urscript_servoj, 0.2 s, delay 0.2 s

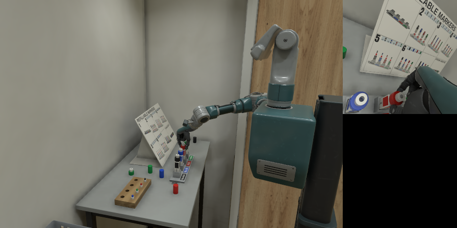R joints 81 73 -92 117 48 -66 70, 520 -293 112, -1 0 -100, 97 -26 -1, 15, tips 16 25 125, 15 65 126, 7 45 70, -10 41 61, -22 41 55. Torso joints 677. Base. Camera 1 799 617, 46 -85 -26, -88 -48 1
servoj([1.4175, 1.2744, -1.6131, 2.0485, 0.8339, -1.1519, 1.2212])
rq_move(215)
set_thumb([0.016, 0.025, 0.125])
set_index([0.015, 0.065, 0.126])
set_middle([0.007, 0.045, 0.070])
set_ring([-0.010, 0.041, 0.061])
set_little([-0.022, 0.041, 0.055])
set_torso([0.677])
set_base([0.000, 0.000, 0.0000])

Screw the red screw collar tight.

servoj([1.4182, 1.2741, -1.6127, 2.0468, 0.8363, -1.1521, 1.2194])
rq_move(226)
set_thumb([-0.001, 0.029, 0.125])
set_index([0.030, 0.061, 0.126])
set_middle([0.006, 0.045, 0.069])
